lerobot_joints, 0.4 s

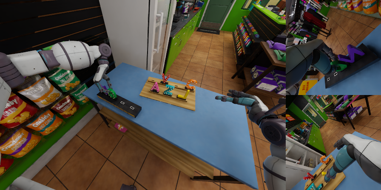R joints 18 37 14 133 33 -59 98, 647 -346 225, 65 67 -37, 64 -74 -20, 119, tips 21 -14 152, 30 130 154, 6 130 155. L joints 107 57 -93 86 117 -112 -171, 613 376 131, -12 -40 -91, 97 -26 -2, 12, tips 19 -38 153, 33 -70 154, 7 -71 153. Torso joints 451. Base. Head 14 49. Camera 205 18 625, 63 15 -76, 24 -97 0
{"right_j1.pos": 17.5, "right_j2.pos": 36.7, "right_j3.pos": 14.3, "right_j4.pos": 132.9, "right_j5.pos": 33.0, "right_j6.pos": -58.9, "right_j7.pos": 98.4, "right_grip.pos": 100, "right_thumb_x.pos": 21.3, "right_thumb_y.pos": -13.6, "right_thumb_z.pos": 151.9, "right_index_x.pos": 29.9, "right_index_y.pos": 129.6, "right_index_z.pos": 153.6, "right_middle_x.pos": 5.8, "right_middle_y.pos": 130.3, "right_middle_z.pos": 154.5, "left_j1.pos": 107.0, "left_j2.pos": 57.5, "left_j3.pos": -93.2, "left_j4.pos": 86.0, "left_j5.pos": 116.6, "left_j6.pos": -111.5, "left_j7.pos": -171.2, "left_grip.pos": 10, "left_thumb_x.pos": 18.9, "left_thumb_y.pos": -38.2, "left_thumb_z.pos": 152.6, "left_index_x.pos": 33.0, "left_index_y.pos": -69.9, "left_index_z.pos": 154.2, "left_middle_x.pos": 7.4, "left_middle_y.pos": -71.1, "left_middle_z.pos": 153.1, "t1.pos": 451.3, "forward.pos": 0.0, "left.pos": 0.0, "turn_left.pos": 0.0, "pan.pos": 13.7, "tilt.pos": 49.2}

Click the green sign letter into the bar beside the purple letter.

{"right_j1.pos": 17.3, "right_j2.pos": 36.7, "right_j3.pos": 14.6, "right_j4.pos": 133.0, "right_j5.pos": 33.2, "right_j6.pos": -58.8, "right_j7.pos": 98.4, "right_grip.pos": 100, "right_thumb_x.pos": 21.2, "right_thumb_y.pos": -13.5, "right_thumb_z.pos": 151.9, "right_index_x.pos": 30.0, "right_index_y.pos": 129.5, "right_index_z.pos": 153.6, "right_middle_x.pos": 5.7, "right_middle_y.pos": 130.2, "right_middle_z.pos": 154.5, "left_j1.pos": 107.3, "left_j2.pos": 57.9, "left_j3.pos": -92.5, "left_j4.pos": 87.0, "left_j5.pos": 117.0, "left_j6.pos": -112.1, "left_j7.pos": -170.3, "left_grip.pos": 0, "left_thumb_x.pos": 25.3, "left_thumb_y.pos": -72.7, "left_thumb_z.pos": 139.7, "left_index_x.pos": 30.1, "left_index_y.pos": -53.1, "left_index_z.pos": 147.4, "left_middle_x.pos": 7.2, "left_middle_y.pos": -57.0, "left_middle_z.pos": 146.7, "t1.pos": 451.8, "forward.pos": 0.1, "left.pos": 0.1, "turn_left.pos": 0.0, "pan.pos": 13.7, "tilt.pos": 49.2}
